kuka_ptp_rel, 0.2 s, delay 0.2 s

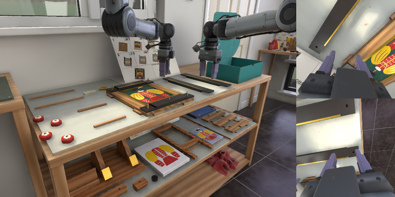R joints -23 7 -17 111 -5 -87 78, 272 -157 88, 0 1 -100, -82 -58 0, 57. L joints 1 1 -26 88 -40 -88 -48, 361 44 81, 0 1 -100, -91 41 0, 60. Torso joints 626. Base. Camera -636 174 326, 93 -4 -36, -5 -100 -1

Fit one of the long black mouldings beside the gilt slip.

R: PTP_REL {A1 4.24, A2 -2.91, A3 7.62, A4 -3.38, A5 -1.89, A6 -1.09, A7 -6.26}
L: PTP_REL {A1 4.55, A2 -1.93, A3 -3.72, A4 -5.79, A5 -1.82, A6 1.48, A7 -3.62}
L: GRIP(62.6)
